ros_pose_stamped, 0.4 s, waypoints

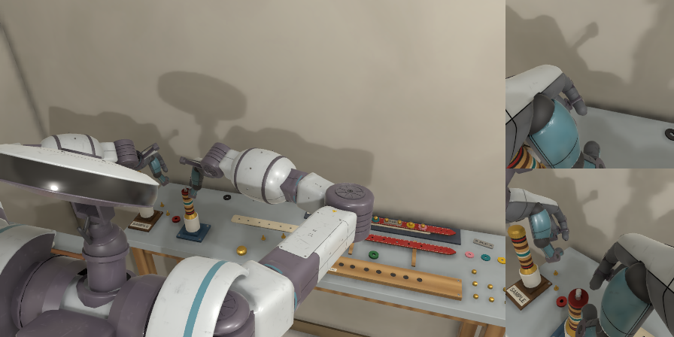R 754 188 1013, -13 41 -90, 94 33 2, 15, tips 24 32 133, 26 80 136, 9 54 83. L 846 335 982, 21 -37 -90, -86 -51 1, 28, tips 24 -24 133, 25 -92 135, 9 -54 92. Camera -344 -437 1934, 78 28 -57, 29 -95 -7
right_pose: {position: {x: 0.7535, y: 0.1881, z: 1.0135}, orientation: {x: -0.562, y: -0.797, z: -0.135, w: 0.177}}
right_gripper: {position: 0.0145}
right_thumb: {thumb_x: 0.0243, thumb_y: 0.0323, thumb_z: 0.1332}
right_index: {index_x: 0.0260, index_y: 0.0799, index_z: 0.1357}
right_middle: {middle_x: 0.0087, middle_y: 0.0545, middle_z: 0.0827}
left_pose: {position: {x: 0.8464, y: 0.3353, z: 0.9818}, orientation: {x: 0.848, y: -0.482, z: 0.189, w: 0.112}}
left_gripper: {position: 0.0285}
left_thumb: {thumb_x: 0.0242, thumb_y: -0.0242, thumb_z: 0.1331}
left_index: {index_x: 0.0248, index_y: -0.0920, index_z: 0.1354}
left_middle: {middle_x: 0.0090, middle_y: -0.0541, middle_z: 0.0923}

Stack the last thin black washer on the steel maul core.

right_pose: {position: {x: 0.7588, y: 0.1038, z: 1.0397}, orientation: {x: -0.562, y: -0.797, z: -0.135, w: 0.178}}
right_gripper: {position: 0.0307}
right_thumb: {thumb_x: 0.0238, thumb_y: 0.0221, thumb_z: 0.1357}
right_index: {index_x: 0.0247, index_y: 0.0928, index_z: 0.1348}
right_middle: {middle_x: 0.0087, middle_y: 0.0542, middle_z: 0.0914}
left_pose: {position: {x: 0.8725, y: 0.2849, z: 0.9705}, orientation: {x: 0.905, y: -0.367, z: 0.199, w: 0.085}}
left_gripper: {position: 0.0293}
left_thumb: {thumb_x: 0.0243, thumb_y: -0.0239, thumb_z: 0.1339}
left_index: {index_x: 0.0248, index_y: -0.0921, index_z: 0.1355}
left_middle: {middle_x: 0.0090, middle_y: -0.0539, middle_z: 0.0921}
